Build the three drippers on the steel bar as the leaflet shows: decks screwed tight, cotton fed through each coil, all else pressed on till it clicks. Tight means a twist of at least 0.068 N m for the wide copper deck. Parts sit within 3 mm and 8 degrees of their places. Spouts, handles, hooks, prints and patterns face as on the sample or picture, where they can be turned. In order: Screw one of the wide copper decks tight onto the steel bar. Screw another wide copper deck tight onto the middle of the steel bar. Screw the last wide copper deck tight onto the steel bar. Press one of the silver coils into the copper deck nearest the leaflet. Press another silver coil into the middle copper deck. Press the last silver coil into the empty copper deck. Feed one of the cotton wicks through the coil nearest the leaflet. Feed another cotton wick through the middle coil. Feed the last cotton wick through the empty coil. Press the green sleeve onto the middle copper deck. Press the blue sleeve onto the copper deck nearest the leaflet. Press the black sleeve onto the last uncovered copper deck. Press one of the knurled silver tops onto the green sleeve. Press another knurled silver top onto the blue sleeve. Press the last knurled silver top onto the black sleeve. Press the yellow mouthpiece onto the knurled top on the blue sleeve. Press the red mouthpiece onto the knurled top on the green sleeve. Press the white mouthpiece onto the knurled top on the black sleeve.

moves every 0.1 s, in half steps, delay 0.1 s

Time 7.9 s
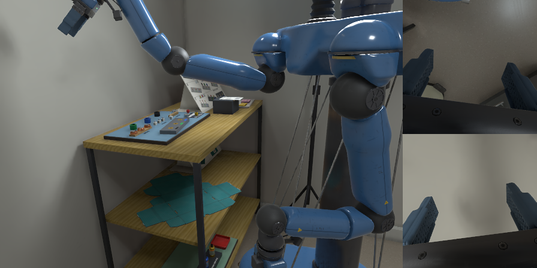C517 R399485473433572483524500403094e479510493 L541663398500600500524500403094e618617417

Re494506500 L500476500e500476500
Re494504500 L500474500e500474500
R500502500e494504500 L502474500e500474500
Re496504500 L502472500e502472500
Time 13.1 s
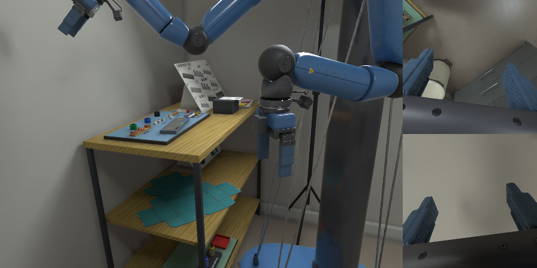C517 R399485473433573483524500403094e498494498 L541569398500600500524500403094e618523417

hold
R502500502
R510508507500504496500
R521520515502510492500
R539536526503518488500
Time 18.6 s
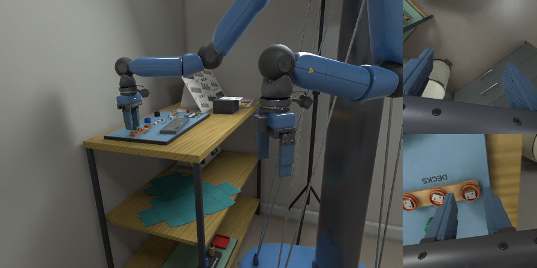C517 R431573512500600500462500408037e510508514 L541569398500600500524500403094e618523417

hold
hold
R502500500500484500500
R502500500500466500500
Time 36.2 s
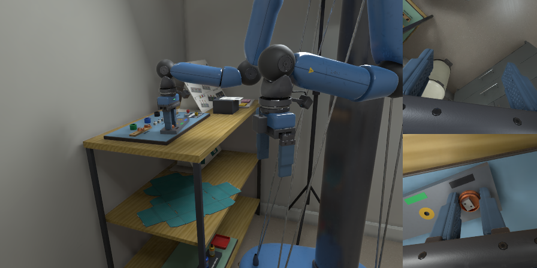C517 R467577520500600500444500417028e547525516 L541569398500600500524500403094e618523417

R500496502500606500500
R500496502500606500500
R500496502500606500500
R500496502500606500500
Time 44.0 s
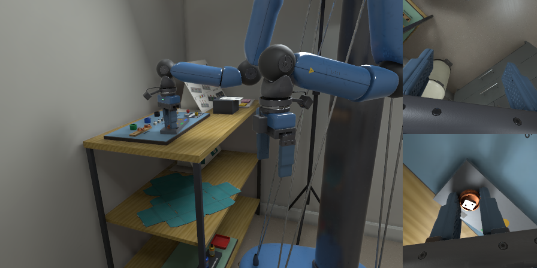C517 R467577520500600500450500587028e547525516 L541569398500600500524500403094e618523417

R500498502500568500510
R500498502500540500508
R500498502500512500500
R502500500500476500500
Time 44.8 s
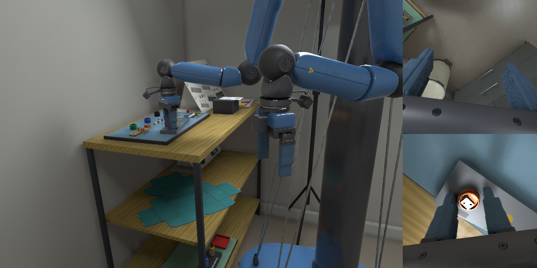C517 R467577521500600500437500578036e547525516 L541569398500600500524500403094e618523417

R500498500500394500500
R500498502500392500500
R500500500500392500500
R500500500500392500500
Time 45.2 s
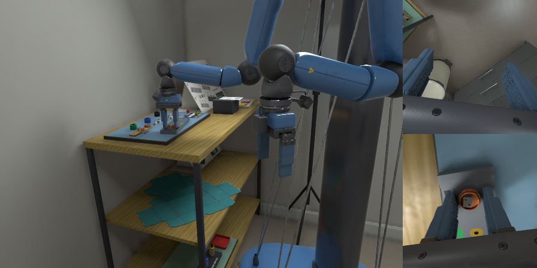C517 R467577521500600500400500498036e547525516 L541569398500600500524500403094e618523417

R500500500500394500500
R500500500500394500500
R500500500500394500500
R500498500500392500500
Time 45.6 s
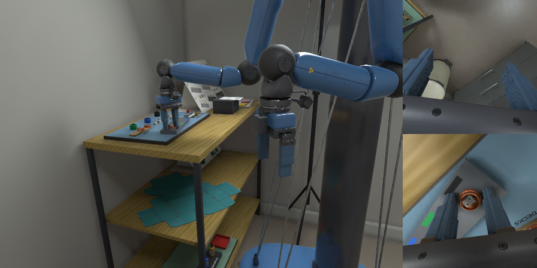C517 R467577521500600500432500426036e547525516 L541569398500600500524500403094e618523417

R500498500500392502500
R500500500500394502500
R502500500500394500500
R500500500502394500500
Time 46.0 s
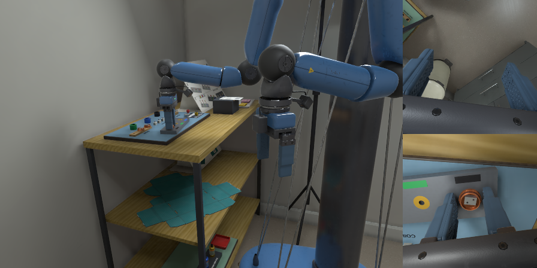C517 R467577521500600499507499400036e547525516 L541569398500600500524500403094e618523417

R500500500502394500500
R500500500500394500500
R500498500500392500500
R500498500500392500500
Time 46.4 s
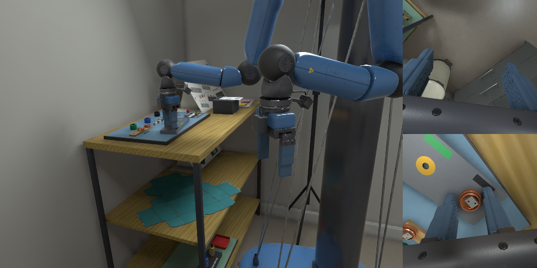C517 R467577521500600500578500437036e547525516 L541569398500600500524500403094e618523417

R500500500500394500500
R500500500500394500500
R500498500500392500500
R500498500500394500500
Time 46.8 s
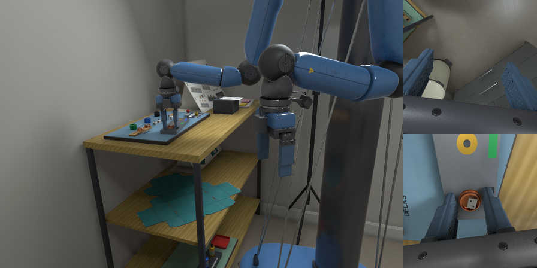C517 R467577521500600500599500513036e547525516 L541569398500600500524500403094e618523417

R500500500500394500500
R502500500500394500500
R502500500500396502489
R500500500500408502500
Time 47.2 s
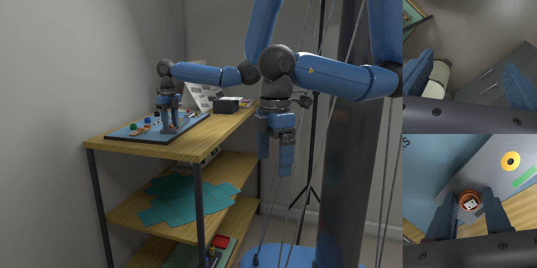C517 R467577521500600500559500581036e547525516 L541569398500600500524500403094e618523417

R500498500500428500500
R500498500500458500500
hold
hold
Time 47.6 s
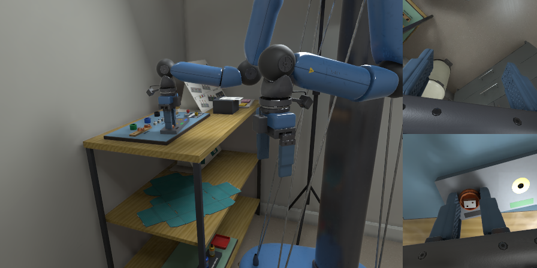C517 R467577520500600500528500596028e547525516 L541569398500600500524500403094e618523417

hold
R500500502500500500495
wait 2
R500500502500530500500
R500500502500562500500
R500500502500584500500
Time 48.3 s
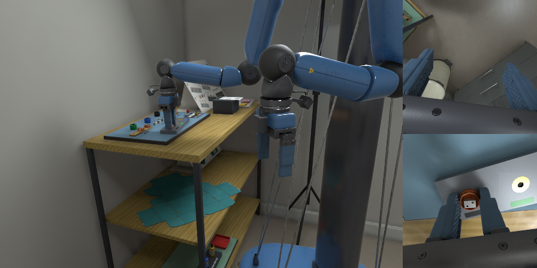C517 R467577520500600500543500590028e547525516 L541569398500600500524500403094e618523417

R500500502500600500500
R500500502500608500500
R500500502500608500500
R500500502500608500500
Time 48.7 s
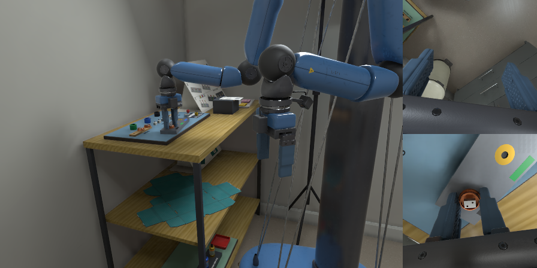C517 R467577520500600500593500538028e547525516 L541569398500600500524500403094e618523417

R500500502500608500500
R500500502500608500500
R500500502500610500500
R500500502500608500500
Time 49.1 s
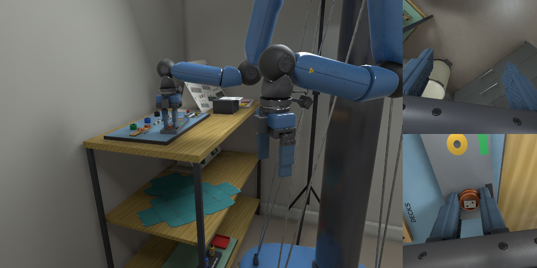C517 R467577520500600500591500458028e547525516 L541569398500600500524500403094e618523417

R500500502500608500500
R500500502500608500500
R500500502498608500500
R500500502498608500500
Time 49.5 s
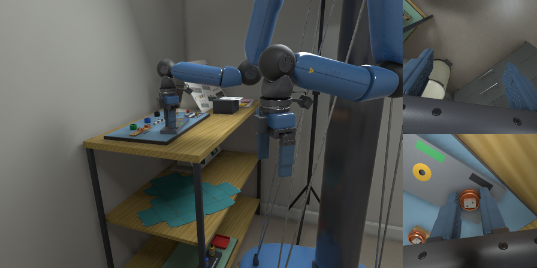C517 R467577520500600500532500405028e547525516 L541569398500600500524500403094e618523417

R500500502500608500500
R500500502498610500500
R500500502498610500500
R500500502500608500500
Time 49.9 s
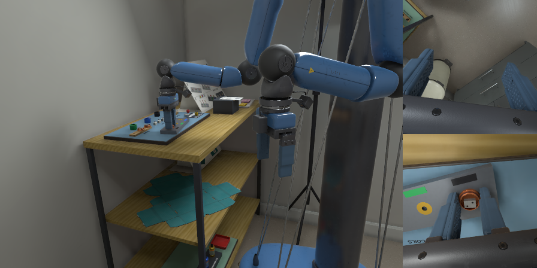C517 R467577520500600500453500412028e547525516 L541569398500600500524500403094e618523417

R500500502500608500500
R500500502500608500500
R500500502500606500500
R500500502500606500500
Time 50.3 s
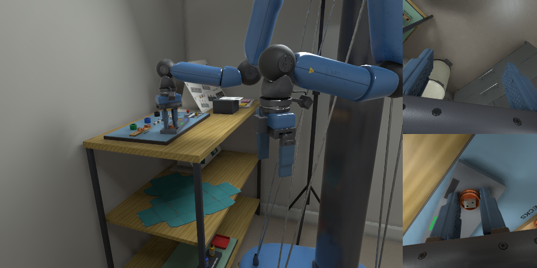C517 R467577521500600500404500474028e547525516 L541569398500600500524500403094e618523417

R500500502500608500500
R500500502500608500500
R500500502500608500500
R500500502500608500500
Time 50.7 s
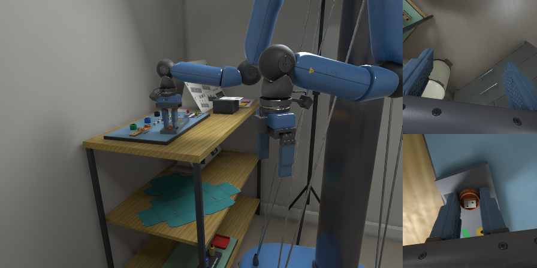C517 R467577521500600500415500552028e547525516 L541569398500600500524500403094e618523417

R500500502500604500500
R500500500500588500500
R500500502500568500510
R500500502500540500508
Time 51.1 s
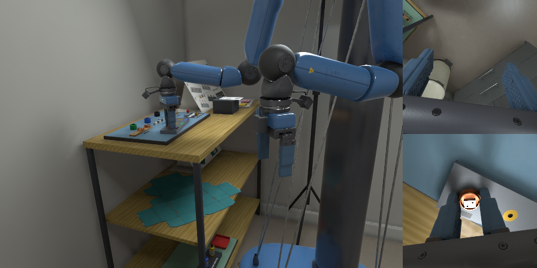C517 R467577520500600500469500595028e547525516 L541569398500600500524500403094e618523417

hold
R500500500500476500500
R500500500500442500500
R500500500500416500500
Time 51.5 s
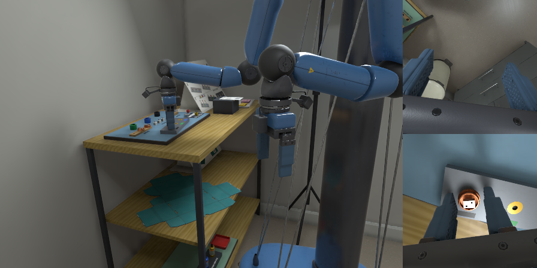C517 R467577521500600500468500595036e547525516 L541569398500600500524500403094e618523417

R500500500500400500500
R500498498500396500500
R500498500500394500500
R500500500500394500500
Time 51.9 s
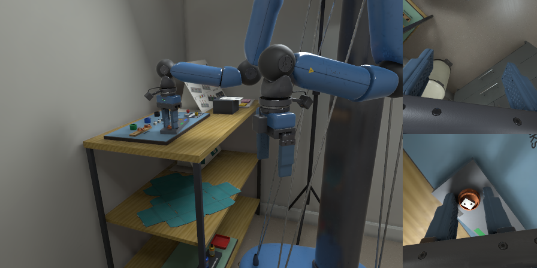C517 R467577521500600500412500547036e547525516 L541569398500600500524500403094e618523417

R500500500500394500500
R500500500500392500500
R502500500500394500500
R502500500500394500500
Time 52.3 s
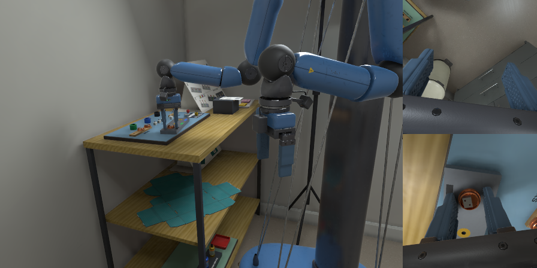C517 R467577521500600500405500468036e547525516 L541569398500600500524500403094e618523417

R500498500500392500500
R500498500500394500500
R500500500500394500500
R500500500500392500500
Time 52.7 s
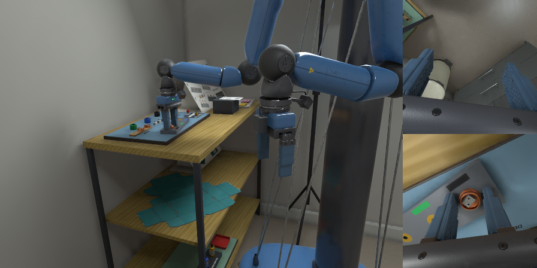C517 R467577521500600500458500409036e547525516 L541569398500600500524500403094e618523417

R500500500500392500500
R500498500500394500500
R500498500500394500500
R500500500502394500500
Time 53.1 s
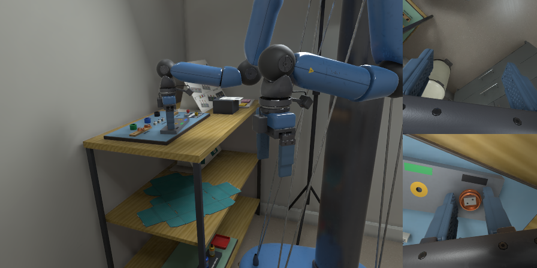C517 R467577521500600499528500404036e547525516 L541569398500600500524500403094e618523417

R500500500502394500500
R500500500500394500500
R500500500500394500500
R500500500500392500500
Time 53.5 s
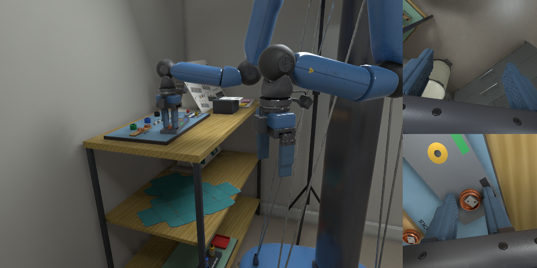C517 R467577521500600500593500463036e547525516 L541569398500600500524500403094e618523417

R500498500500392500500
R500498500500394500500
R500500500500394500500
R500500500500392500500
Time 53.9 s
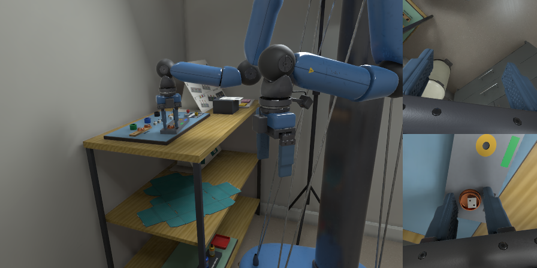C517 R467577521500600500591500542036e547525516 L541569398500600500524500403094e618523417

R500498500500396500488
R500498500500410500500
R500500500500428500500
R502500500500458500500
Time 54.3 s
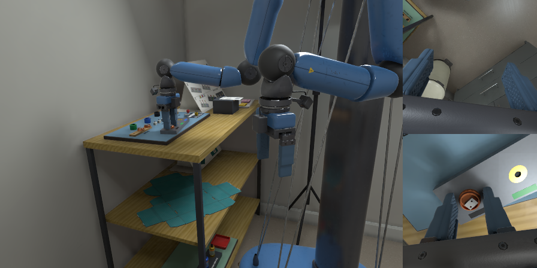C517 R467577521500600500546500589036e546525516 L541569398500600500524500403094e618523417

hold
hold
hold
R502500500500500500495
hold
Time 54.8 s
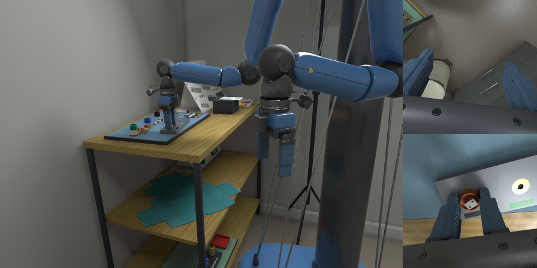C517 R467577521500600500528500596028e547525516 L541569398500600500524500403094e618523417

hold
R502500500500528500500
R502500500500560500500
R502500500500582500500
R502500500500594500500
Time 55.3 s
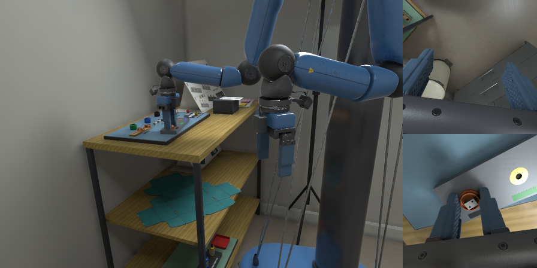C517 R467577521500600500555500583028e547525516 L541569398500600500524500403094e618523417

R502500500500600500500
R500500500500602500500
R500500500500604500500
R500500500500602500500
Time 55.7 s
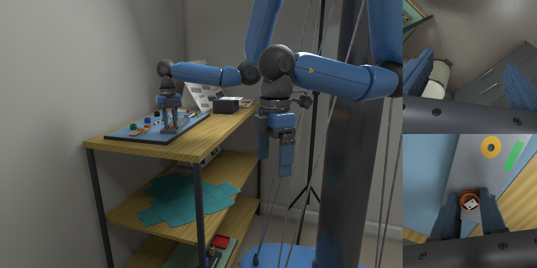C517 R467577521500600500599500512028e547525516 L541569398500600500524500403094e618523417

R500500500500602500500
R500500500500602500500
R500500500500602500500
R500500500500602500500
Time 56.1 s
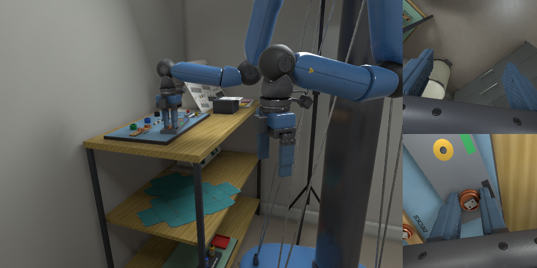C517 R467577521500600500585500447028e547525516 L541569398500600500524500403094e618523417

R500500500500602500500
R500500500500602500500
R500500500500602500500
R500498500500602500500
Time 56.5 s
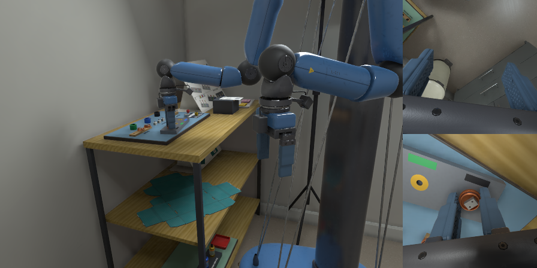C517 R467577521500600500513500401028e547525516 L541569398500600500524500403094e618523417

R498498502500602500500
R498498502500602500500
R498498502500602502500
R500500502500602500500
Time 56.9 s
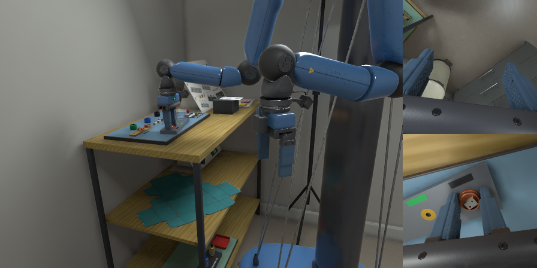C517 R467577520500600500441500419029e547525516 L541569398500600500524500403094e618523417

R500500500500590500500
R500500500500572500500
R502500500500542500500
hold
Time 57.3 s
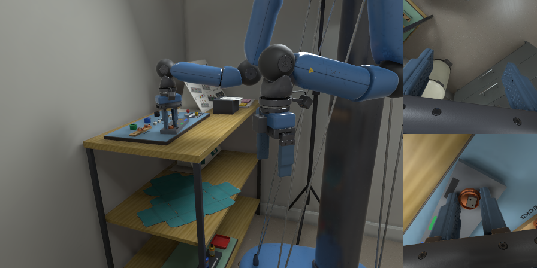C517 R467577521500600500409500458029e547525516 L541569398500600500524500403094e618523417

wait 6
R502500500500502500510
R502500500500502500508
hold
hold
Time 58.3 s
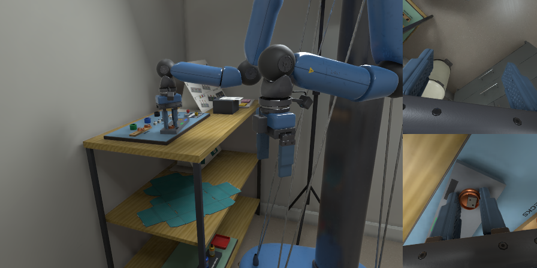C517 R467577521500600500408500460029e547525516 L541569398500600500524500403094e618523417

hold
R500500500
hold
hold
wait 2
